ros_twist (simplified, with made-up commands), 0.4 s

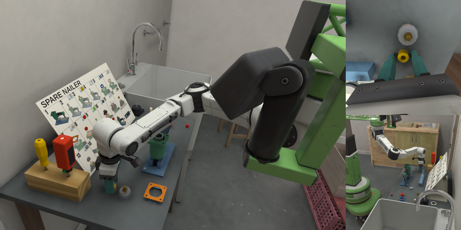R 808 20 28, 0 -1 -100, -26 96 0, 40. Base. Camera 523 485 657, 18 -83 -52, -95 -28 11

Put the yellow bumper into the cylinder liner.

twist: {linear: {x: 0.000, y: 0.000, z: -0.001}, angular: {x: 0.00, y: 0.00, z: 0.00}}
gripper: {position: 0.014}
cmd_vel: {linear: {x: 0.000, y: 0.000}, angular: {z: 0.000}}
